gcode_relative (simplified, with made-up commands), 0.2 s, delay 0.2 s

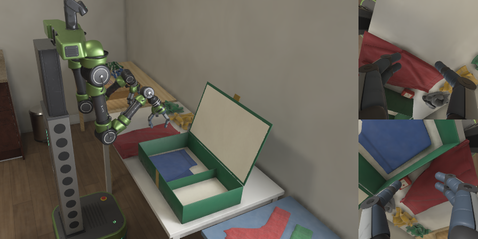R 457 -195 214, 1 0 -100, -88 47 -1, 70, tips 0 -44 145, 12 43 147, -12 43 147. L 455 202 202, 0 0 -100, 89 47 0, 69, tips 0 44 145, 12 -42 146, -12 -43 146. Base. Camera -294 -1756 1185, 44 76 -47, 88 -48 5

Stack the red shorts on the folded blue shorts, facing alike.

T1 G91 G1 X-1.5 Y20.9 Z-7.5 A-0.1 B0.1 C3.7 S70.2
T2 G91 G1 X-0.5 Y-17.7 Z-16.5 A0.0 B0.1 C-4.1 S70.0
